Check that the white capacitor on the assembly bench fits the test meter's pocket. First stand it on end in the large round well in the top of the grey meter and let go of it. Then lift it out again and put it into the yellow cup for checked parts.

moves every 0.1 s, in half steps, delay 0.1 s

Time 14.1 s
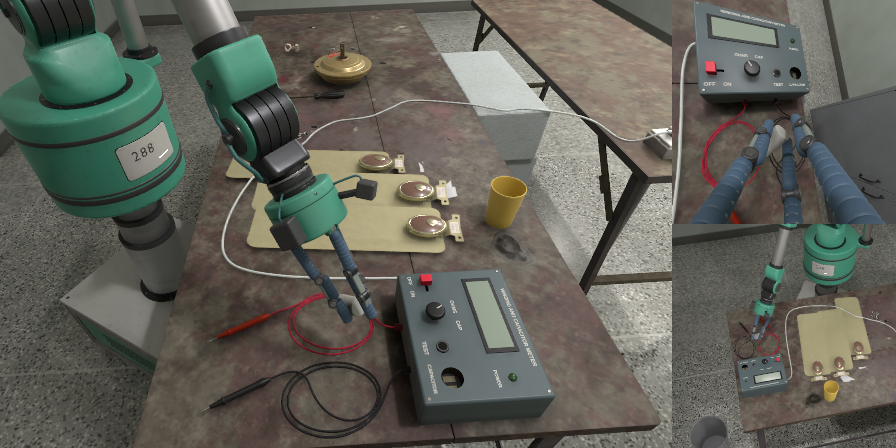C543 R507624339544581460555441441032e419458416

R571478480481486490500
R543486486488490493500
R519492491
R505498498
hold
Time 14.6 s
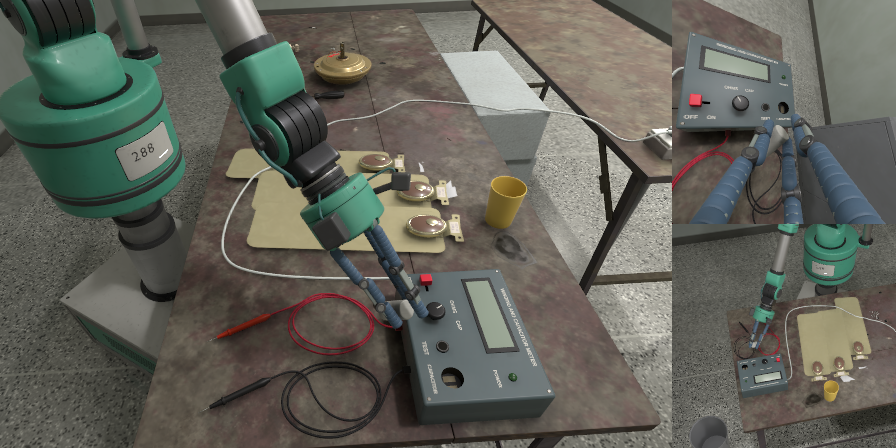C543 R521620335553572456556431454032e424463416

hold
hold
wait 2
R504502495496500494500
R510504491491500490500
R520508484483500480500
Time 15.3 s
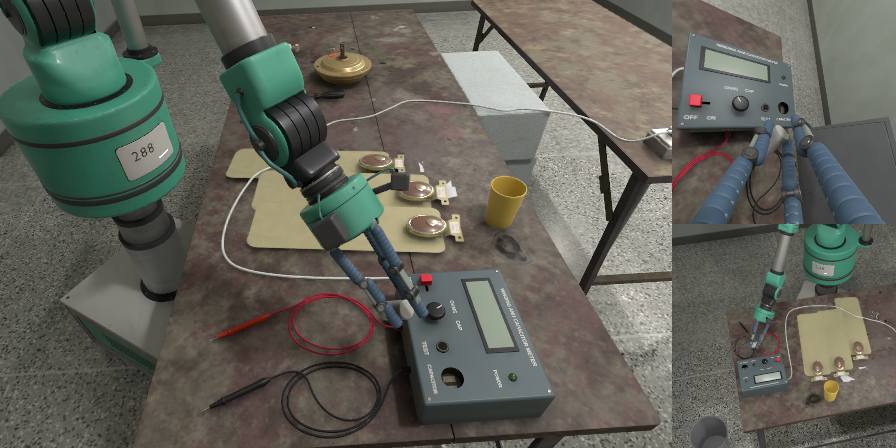C543 R521620335553572456555431454032e424463415

R527510477476502470500
R534516471471502461500
R540516467466500457500
R540516467463500454500
R538516466463500454500
